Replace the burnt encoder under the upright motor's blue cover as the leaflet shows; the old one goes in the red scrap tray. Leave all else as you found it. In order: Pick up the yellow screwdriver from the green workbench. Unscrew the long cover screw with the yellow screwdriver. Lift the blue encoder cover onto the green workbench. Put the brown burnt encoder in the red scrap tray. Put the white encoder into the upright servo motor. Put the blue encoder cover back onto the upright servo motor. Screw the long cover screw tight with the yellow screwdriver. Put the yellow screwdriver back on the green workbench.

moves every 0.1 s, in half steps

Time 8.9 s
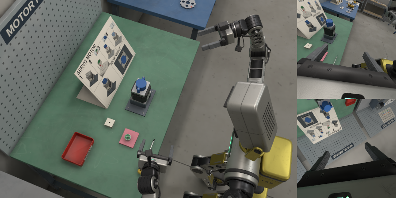C561 R562735455408536489498466406110e645777477 L520791361522543588597497477110e535813264

hold
B503500495
B510500483
B520499466
R499502504 B529499451
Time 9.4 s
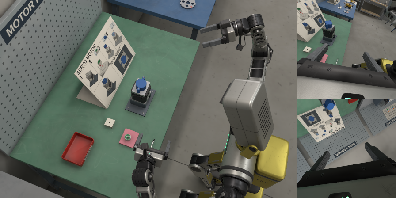C561 R564734460407536495492466406110e647777477 L516791370528543586595497470110e527813270

L499502504 B536498440
B540498433
L499500502 B541497431
B539498435
B534498443
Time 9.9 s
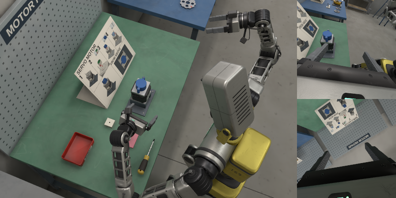C561 R573735479408536517470466411110e658778475 L505791403548543577586497448110e492813303

B526499454
B517499469
B507500486
R499498498 L501498496
hold
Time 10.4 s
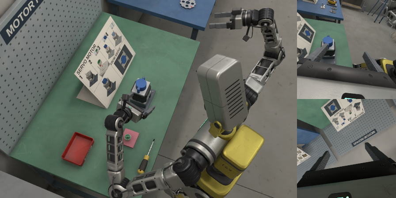C561 R578734484410536524463466413110e663777473 L504791414554543573581497442110e481813318

hold
hold
hold
hold
L504508493501512502500
L510518486503528505494
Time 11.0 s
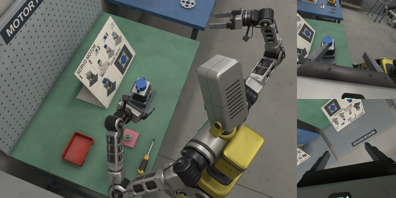C561 R578735484410536524463466414110e663777473 L504791413556543571580497439110e481813318

L514530479504544507500
L518540472505556510496
L520544466505562510500
L519544464505564510496
L517546463505564512500e495496538
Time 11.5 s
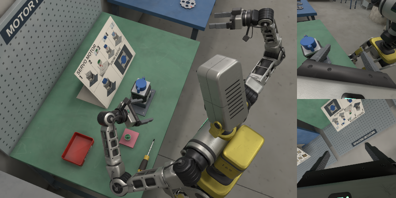C561 R578735484410536524463466414110e663777473 L508802405580546539541506409096e482816326

L516546465507566512496e486476527
L514544465507566510500e479462521
L510544463505564510496e479458521
L510546463505564512500e482460526
L508546463507564512496e485462529
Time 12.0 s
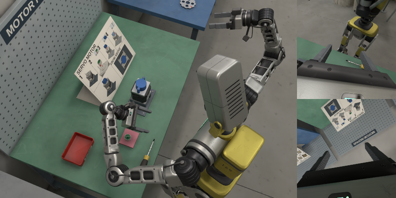C561 R578735484410536524463466414110e663777473 L512814396584553490481513403088e477808333

L508546465507564512500e485456529
L505546466507564510496e484442529
L504546466507564510500e485436531
L502546465507564512496e491442533
L501546467507564512500e497454539
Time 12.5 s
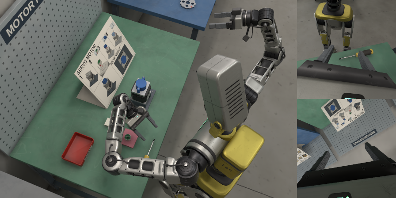C561 R578735484410536524463466414110e663777473 L513826386560563450428514432076e474794342

L501546469505564510496e501462540
L500546471505564510500e504464543
L499546473507564512496e506458543
L499544475509564513500e510450546
L498544477507564510497e513448549
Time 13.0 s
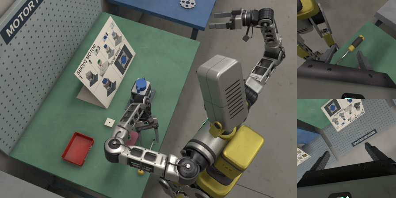C561 R578735484410536524463466414110e663777473 L513839378516570431401507485068e475782353

L499540481506558508500e517452549
L499534483506550508500e518474540
L499524487504536507500e510490524
L500516492503524505500
L501508498501512502500
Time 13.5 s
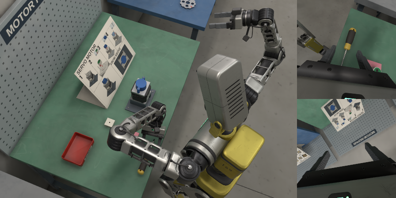C561 R578734484410536524463466414110e663777473 L513847374482573434403500526065e479776362

L500504500500504500500
hold
hold
hold
L495518488502506501495
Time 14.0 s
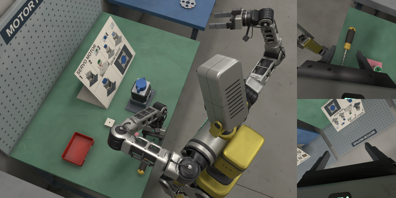C561 R578735484410536524463466414110e663777473 L512847374481573434404500528065e479776362

L490536478502512501491
L485548471500512500500
L484548470500510500500
L489540474500508500500
L493526481
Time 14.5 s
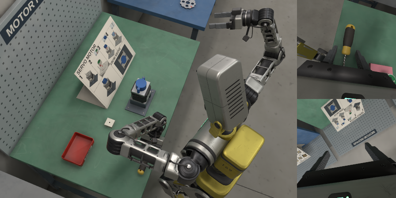C561 R578735484410536524463466414110e663777473 L509859367475573437407500537056e478782359

L496512491
L499504496
hold
L500500500501500498460
L500500500501500498460
